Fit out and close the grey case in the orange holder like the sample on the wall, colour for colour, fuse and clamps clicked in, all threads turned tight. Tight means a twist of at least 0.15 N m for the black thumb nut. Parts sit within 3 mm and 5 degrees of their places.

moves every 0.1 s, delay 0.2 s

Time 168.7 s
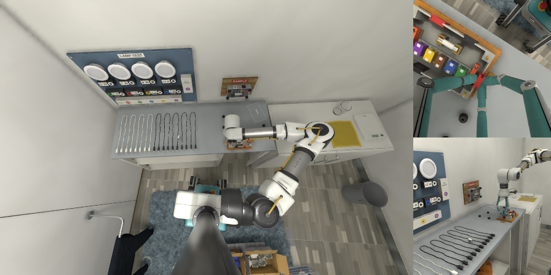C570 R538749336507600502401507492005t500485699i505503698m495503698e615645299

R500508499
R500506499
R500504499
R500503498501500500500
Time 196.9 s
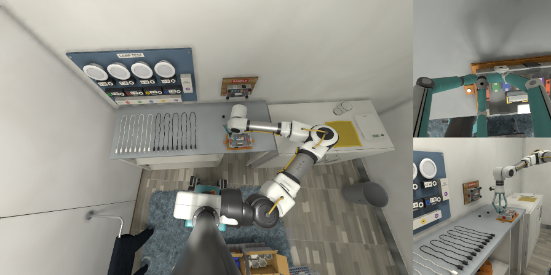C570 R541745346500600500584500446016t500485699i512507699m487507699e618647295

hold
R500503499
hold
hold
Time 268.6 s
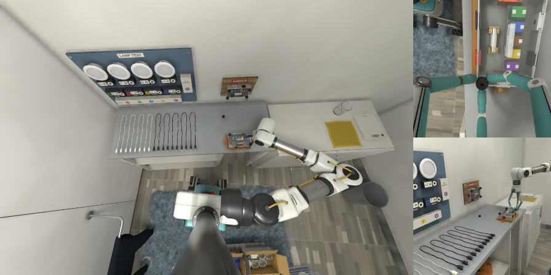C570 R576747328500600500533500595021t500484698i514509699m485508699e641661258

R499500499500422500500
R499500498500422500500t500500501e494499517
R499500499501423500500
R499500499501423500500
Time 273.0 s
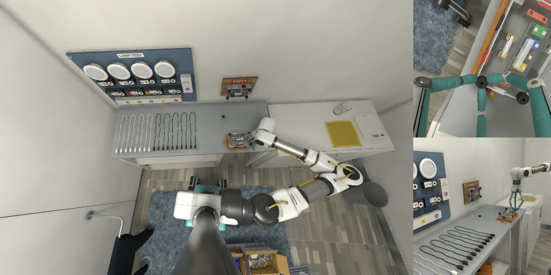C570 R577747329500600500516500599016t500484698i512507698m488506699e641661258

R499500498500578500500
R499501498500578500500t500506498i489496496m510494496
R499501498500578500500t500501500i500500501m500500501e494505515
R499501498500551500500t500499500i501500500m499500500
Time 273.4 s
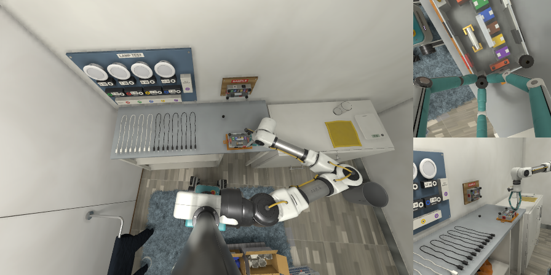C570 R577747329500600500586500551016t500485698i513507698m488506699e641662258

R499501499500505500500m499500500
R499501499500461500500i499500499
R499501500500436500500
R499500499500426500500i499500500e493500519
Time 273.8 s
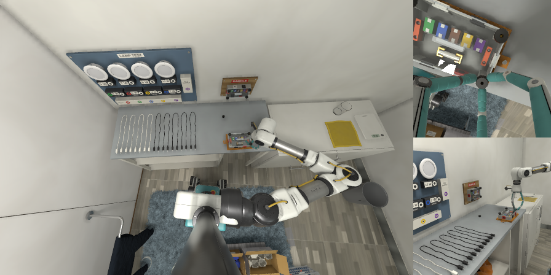C570 R577747328500600500600500492020t500483698i515507699m487507699e641662258

R499500499501423500500
R499500499501422500500m502500499
R499500499501422500500e493499518
R499500499500423499500i499499499m503500499
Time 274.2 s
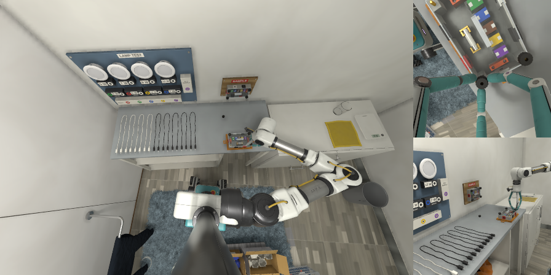C570 R577747329499600500577501563020t500483698i514509699m485507699e641662258

R499500499500423499500i499498499
R499501498500423499500m503500499
R499501498500422500500e493499518
R499501498500422500500m504500500
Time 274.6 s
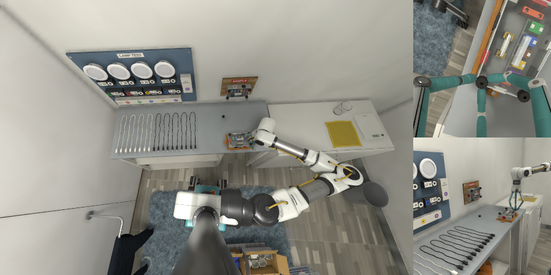C570 R577747329500600500501500600020t500483698i514509698m486507699e641661258

R499500499500422500500m504501500
R499501498500423500500
R500501498500423500500i499498500m503500499e493499518
R499501498500423500500
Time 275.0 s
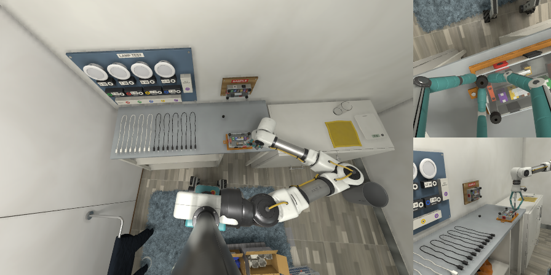C570 R576747329500600500423500564020t500483698i514509698m487508699e641660258

R499500499500422499500i499497500
R499501499500422499500i498497499
R500501498500422500500m502499499e495498515
R500501498500422500500i498496499
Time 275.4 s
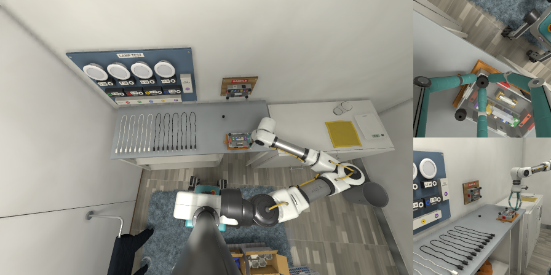C570 R576747329500600500402500482020t500483698i514509699m487507699e641659259

R501500499501423500500
R500501499501423500500i498496499
R500501499501423500500e494498516
R500501499500422500500t500501502i501499501m500501501
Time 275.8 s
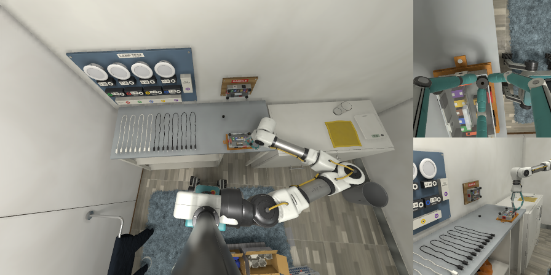C570 R577747329500600500452500413020t500483698i514509699m487507699e641659259

R500500499500422500500i502500501m499502501
R499501499500435500500t500502501
R499501499500459500500t500505500m501501500
Rt500505500i500501500
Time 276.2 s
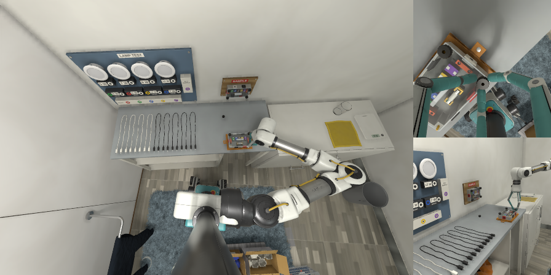C570 R577747329500600500536500407021t500484700i515508700m485507700e641658259

Rt500501499i498499499m503499499
Rt500505497i491495497m510495496
Rt500510496i485491495m517491494
R500500498501504499500t500511496
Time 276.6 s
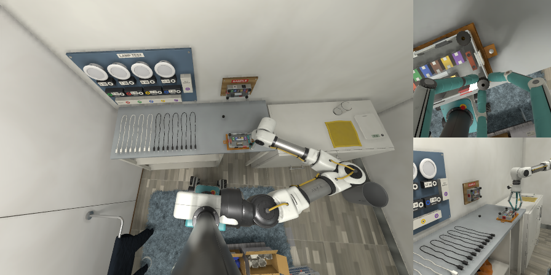C570 R577747329499600500567500425020t500487700i515509699m484509700e641658259

R500500498500524499500i487494495m516492494
R500500498500548500500e494499516
R501500498500566500500t500510497
R501500498500574500500i486497495m515491494
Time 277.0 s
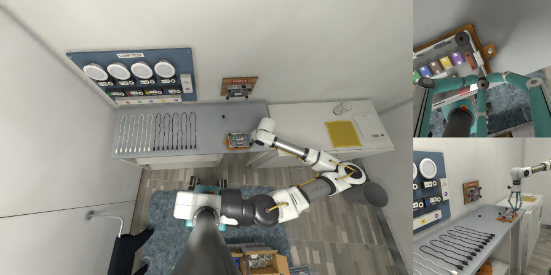C570 R577747329500600500562500421016t500487699i513506699m486508699e641658259

R501500498500576500500
R501500498500577500500t500511496i483496494m517489493
R501500497500577500500t500513495i481494493m519488492e494503515
R501500497500578499500t500514495i479493492m522487491
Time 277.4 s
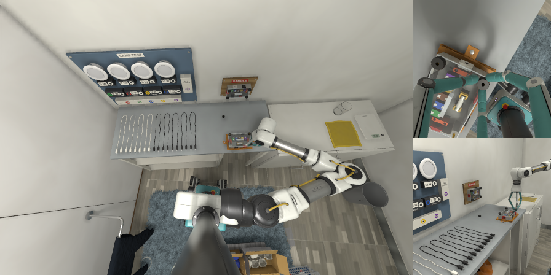C570 R577747329500600500489500401016t500487699i514506699m486508699e641658258

R500500497500578500500
R500500497500578500500m522488491
R499501497500578500500m521488491
R499501497499577500500e494502517
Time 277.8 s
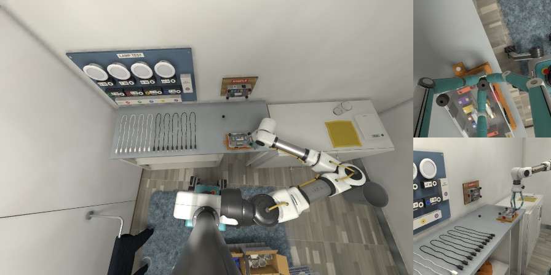C570 R577747328500600500416500445016t500488698i513507699m486508699e641659258

R499501497499577500500
R498500497500577500500
R498500497500578500500t500510497i482495494m519489493
R498500498500578500500t500507498i485497495m515491494
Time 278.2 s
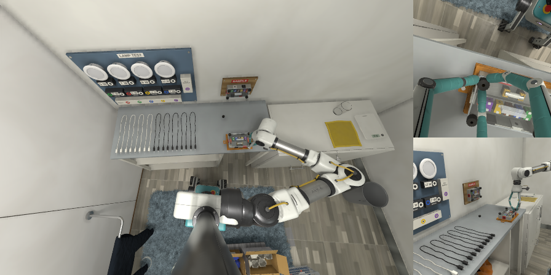C570 R577747328500600500404500530015t500489698i513507699m486508699e641660257

R498500498500578500500t500509497i483496494m518489493e494505516
R498501499500578500500t500511496i480494492m520488491
R498501499500578500500t500508498i484497495m516490494
R498501499500578500500e493504518
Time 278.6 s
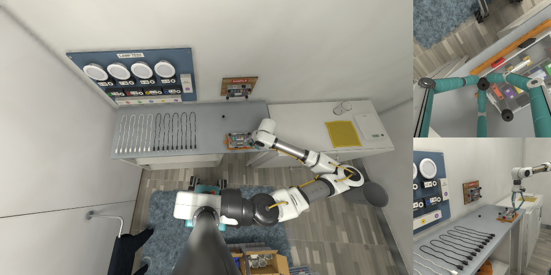C570 R577747327500600500462500593016t500488698i513507699m486508699e641661257

R499500499500577500500
R499500500500577500500
R499501500500577500500t500510497i482495494m518490493
R499501500500578500500t500508497i485496495m515492495e494506516
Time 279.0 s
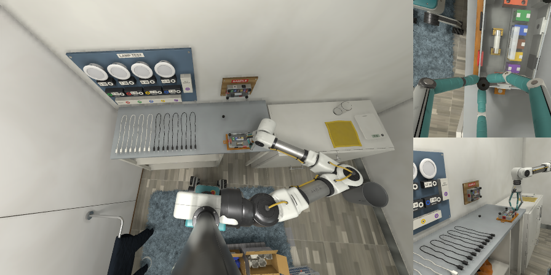C570 R576747328500600500547500588016t500488699i513508699m486508699e641661258

R500501500500578500500t500503499i495499498m505497498
R500501500500570500500t500499500i501500500m499500500
R501501499500529500500t500499500i501501500m499501500e494502516
R501501498500482500500t500498500i501502500m498501500
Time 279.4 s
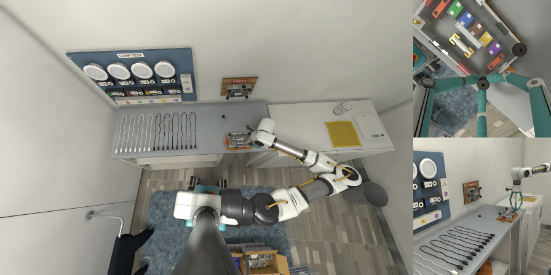C570 R576747328500600500598500520017t500487699i514507699m486508699e641663258

R501501498500445500500t500498500i501503500m498501500
R500500498500429500500i502502500m498501500
R500500498500424500500i501500500m499500500e494499517
R500500498500423499500
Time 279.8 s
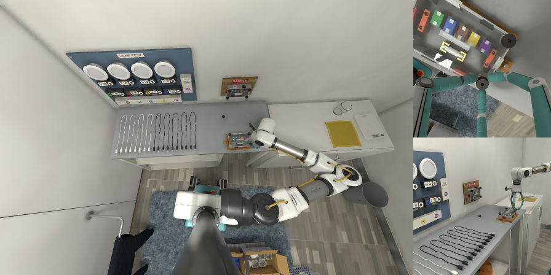C570 R577748328500600500599500515022t500484699i515509699m484509699e641662257

R500500498500423499500i499500500
R500500499500423500500i499500500m501500500
R499501499500423500500e495498516
R499501499500423500500t500498500
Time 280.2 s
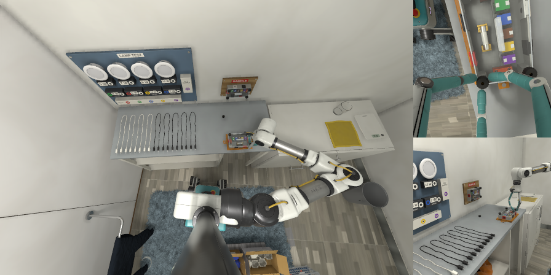C570 R577747328500600500553500585024t500484699i517509699m483509700e641661258

R499500498500422500500
R499500498500422500500
R499500499500422500500t500499500i501500500
R500501499500423500500e494499517
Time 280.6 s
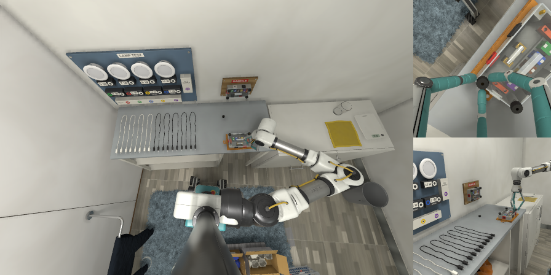C570 R577747328500600500469500595024t500482699i516509699m483509699e641660258

R500501499500423500500t500499500
R499501498500423500500
R499500498501423500500
R499500498501422500500e493498518
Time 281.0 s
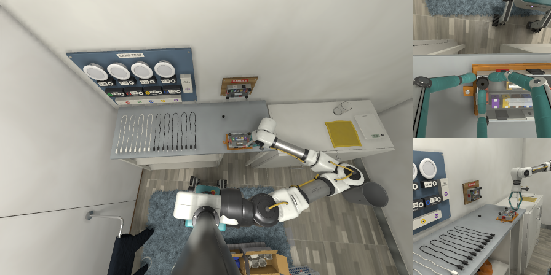C570 R577747328500600500407500536025t500481699i517509699m483509699e641660258

R499500499501422500500
R499501499500422499500
R499501499500423499500
R500501498500423499500e494498517
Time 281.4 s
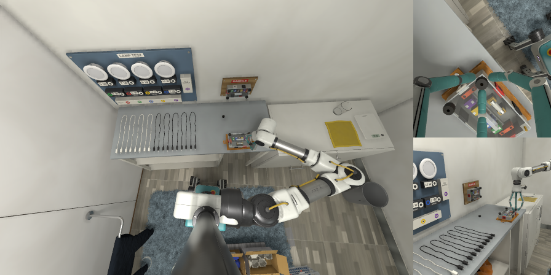C570 R577747328500600500413500451026t500481699i517509699m483509699e641659258

R500500498500423500500
R499500499500423500500
R499501499500423500500
R499501499500426500500
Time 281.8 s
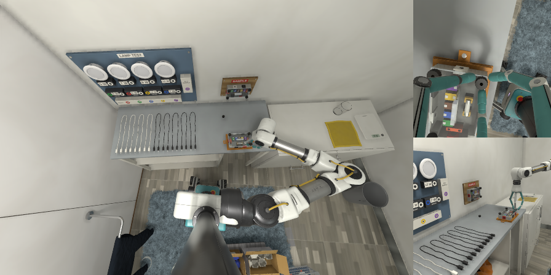C570 R577747328500600500482500402026t500481699i517509699m483509699e641658259

R499501498500447500500e496498514
R499500498500470500500
hold
hold
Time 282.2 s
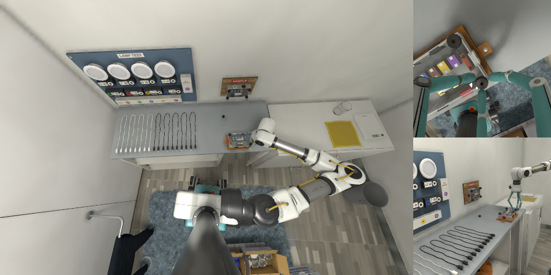C570 R577747328500600500559500419026t500481699i517509699m483509699e641658259

hold
hold
R500501498500501500500t500504500i496498500m504498500
R500501498500503500500
R500501498500508500500t500504500m504498500
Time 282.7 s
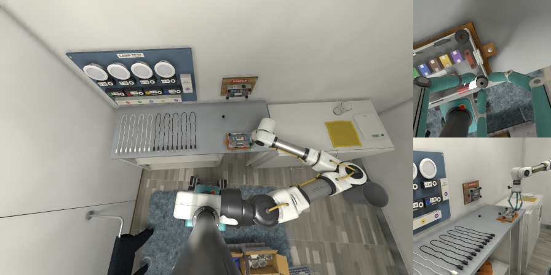C570 R577747328500600500566500425026t500481699i517509699m483509699e641657259

R499501499500515500500t500499500i496498500m504498500
R499501499500533500500t500504498i495497498m506497498
R499501499500551500500t500513495i484492494m515490493
R499501499500564499500t500522492i474487488m524484488
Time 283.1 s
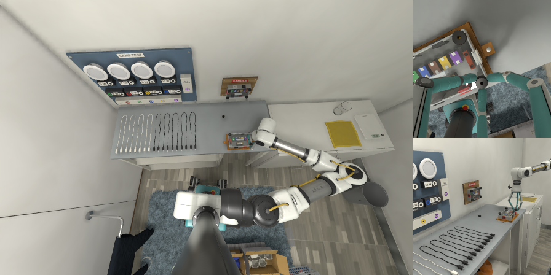C570 R577747328500600500561500420020t500483700i514508699m487508700e641657259

R499501499500569499500t500523492i472485487m526482487e494503517
R499501499500571499500m525481487
R499501499500572500500i474486488m524480487
R499501499500572500500t500521492m524479487
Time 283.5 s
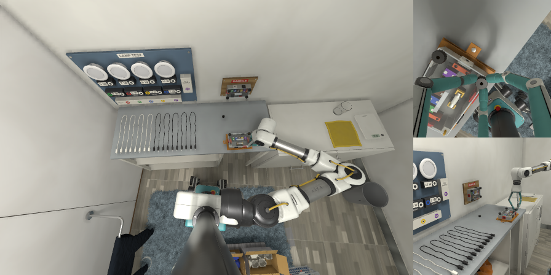C570 R577747328500600500502500400016t500485698i512506698m490509699e641658259

R499501499500572500500i473486488m524478487e494503516
R499501499500572500500
R499501500500573499500
R500501500500573500500
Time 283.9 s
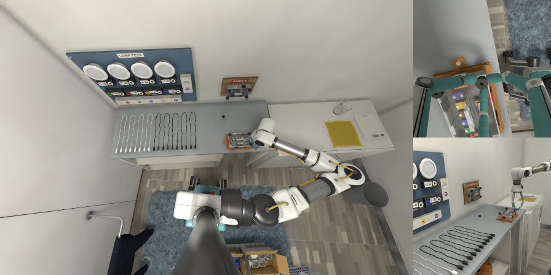C570 R577747328500600500429500430015t500485698i512506699m490509699e641659258

R500501500500572500500m523477487e494503516
R500501499500572500500
R500501499500572500500
R501501499500572500500
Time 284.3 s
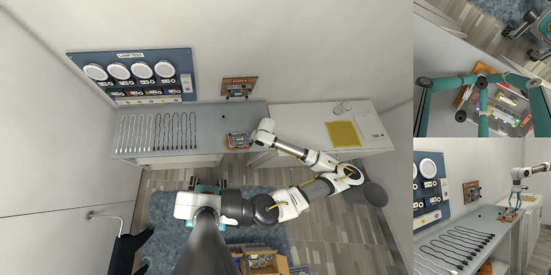C570 R577747328500600500400500505015t500485698i512507699m489509699e641660258

R501501499500570500500e493503517
R501501499500556500500
R501501498499541500500i474486488m523476487
R501501498500529500500
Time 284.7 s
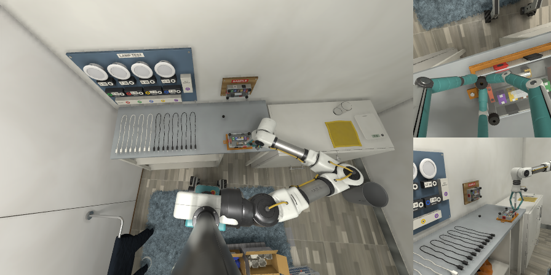C570 R577747329500600500435499576015t500485698i512507699m489508699e641660258

R501501498500524499500
R501501498500522499500
R501501498500521499500
R501501498500520500500
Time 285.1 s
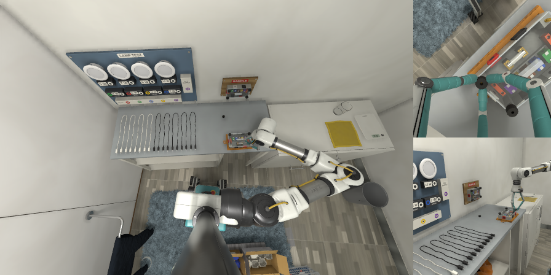C570 R577747329499600500471500596015t500485698i512507699m489508699e641660258

R501501498500520500500m522476486
R501501498500521500500
R501501498500521500500
R501501497500521500500
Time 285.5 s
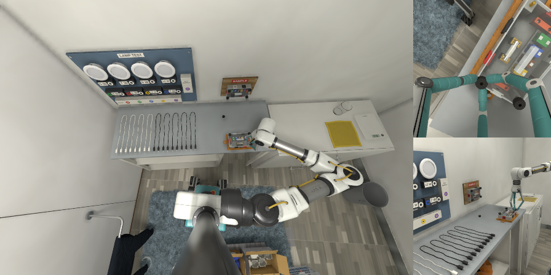C570 R577747329500600500494500600015t500485698i512507698m489508699e641661258

R501501497499521500500
R501501497499521499500
R501501498500521499500
R501501498500521499500
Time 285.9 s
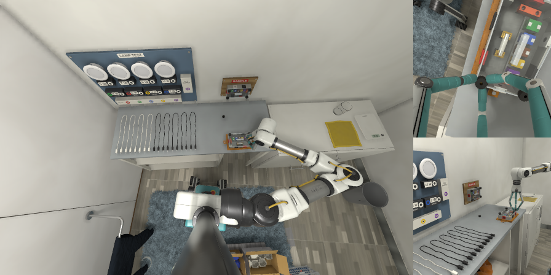C570 R577747328499600500518500598015t500484698i511507698m488507699e641661257

R501501497500520500500m522476486e495501514
R501501497500520500500
R500501497500521500500
R500501497500521500500
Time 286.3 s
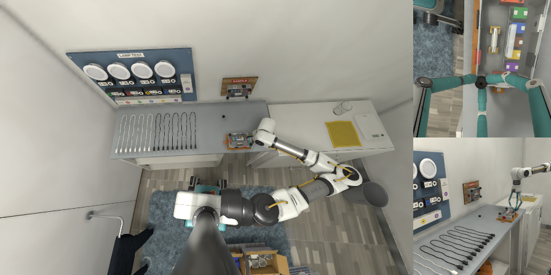C570 R577747329500600500541500591015t500484698i511507698m488507699e641662258

R500501497500521500500
R500501497500521500500
R500501497500521500500i476485488
R500501497500521500500t500521493i479481489m526481487
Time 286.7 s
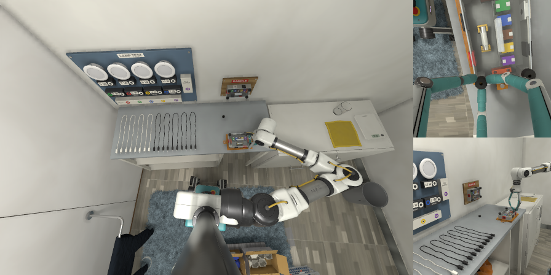C570 R577748329499600500562500579016t500484698i511507698m487506699e641662257

R500501497499520499500i481479489m527483487
R500500497499520499500
R499501497500520500500e493501518
R499501497500521500500
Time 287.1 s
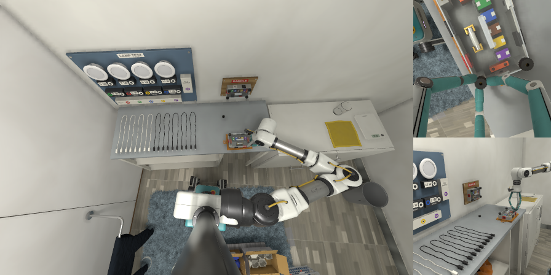C570 R577748329500600500579500562016t500484699i509509698m486503699e641662257

R499501497500521500500i481479489m527483487
R499501497500521500500
R499501497500521500500
R499501497500521500500
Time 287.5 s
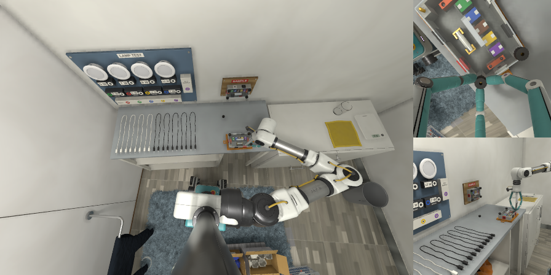C570 R577748328500600500591500541016t500484699i510508698m487504699e641662257

R499501498500521500500i477482488m525483487
R499501498500521500500
R498501498500521499500
R498500498500521499500
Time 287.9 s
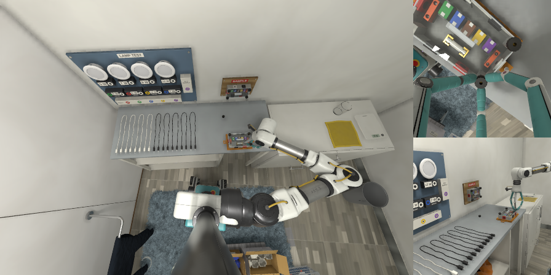C570 R577748328499600500598501518016t500484699i513504699m488505699e641662257

R498501498500520500500
R499501499500520500500i475484487m524481487
R499501499500520500500
R499501499500515500500
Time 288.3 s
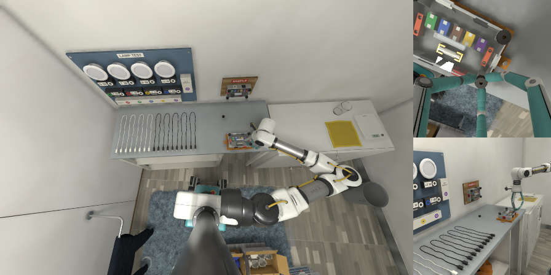C570 R577748328500600500600500494016t500484699i513504699m489506699e641663257

hold
hold
hold
hold
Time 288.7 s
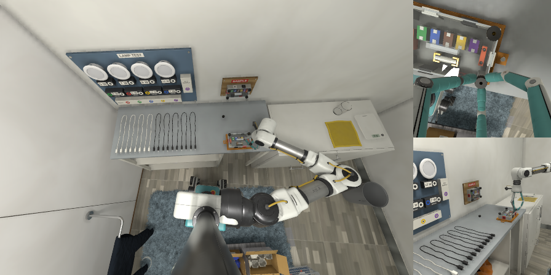C570 R577748328499600500597501476016t500484699i513504699m488506699e641663257

Rt500517494i481489491m518485491
Rt500506499i493496498m506495498
Rt500499500i501500500m499500500
Rt500499500i501500500m499500500
Rt500498500i502500500m499501500
Rm499500500
Rt500499500i501500500
hold
R499500498500496499500
R499500499500476499500t500501500e494499518
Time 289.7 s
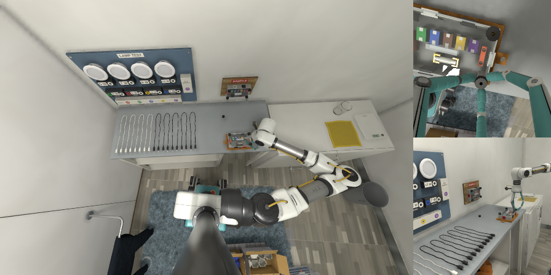C570 R577748328499600500597501476022t500481699i515506699m485507699e641663257

R498500499500453500500i501501500m498501500
R498500500500436500500i501502500m498502500
R498500500500428500500t500499500i501503500m498502500
R498500499500425500500m499502500e495499516
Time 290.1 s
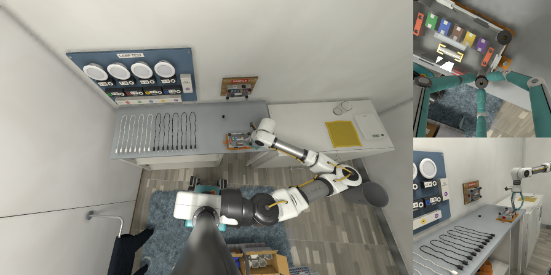C570 R577747328500600500600500507023t500481699i516506699m485507699e641662258

R499500499500425500500i501502500
R499500498500425500500
R499500498500425500500
R499500499500424500500e495498516
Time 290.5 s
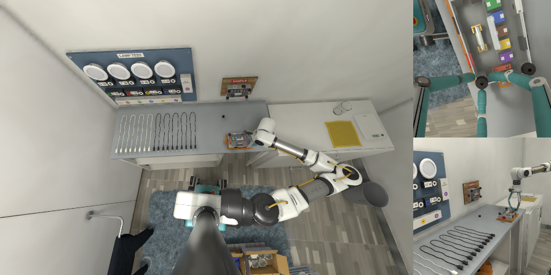C570 R576747328500600500562500579026t500480699i517509699m483510699e641662258

R499500499500424500500
R499500499500424500500
R499501498500424500500
R500501498500425500500e495499515
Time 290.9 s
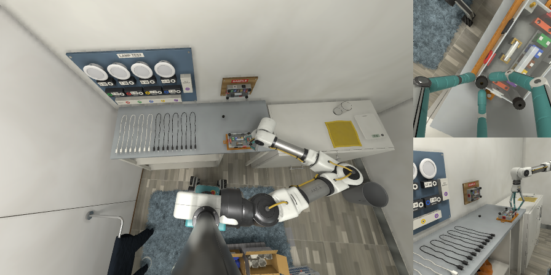C570 R576747328500600500481500598027t500480699i517510699m483510699e641661258

R500501498501429500500
R500500499501448500500
hold
R499501499
